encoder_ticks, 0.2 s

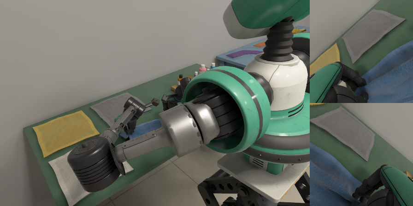R joints 47 24 -66 110 13 -92 71, 461 -10 68, 0 -1 -100, 100 -8 0, 0, tips 18 33 124, 24 48 125, 6 46 125, -10 43 56, -22 42 51. L joints 58 65 -74 119 36 -60 61, 475 206 68, 0 0 -100, -100 7 0, 0, tips 18 -46 121, 24 -60 126, 6 -56 123, -10 -43 56, -22 -42 51. Torso joints 284. Base. Camera -212 577 694, 68 -51 -53, -62 -78 -4
2585,2325,1294,3298,2199,1001,2854,0,18,33,124,24,48,125,6,46,125,-10,43,56,-22,42,51,2705,2787,1204,3404,2456,1369,2737,0,18,-46,121,24,-60,126,6,-56,123,-10,-43,56,-22,-42,51,284,0,0,2048

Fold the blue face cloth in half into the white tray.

2602,2320,1314,3318,2219,966,2841,0,19,67,108,18,32,117,4,30,115,-11,43,56,-21,41,51,2735,2799,1213,3425,2495,1346,2723,0,19,-70,108,20,-41,118,5,-47,118,-10,-43,56,-21,-41,51,284,0,0,2048
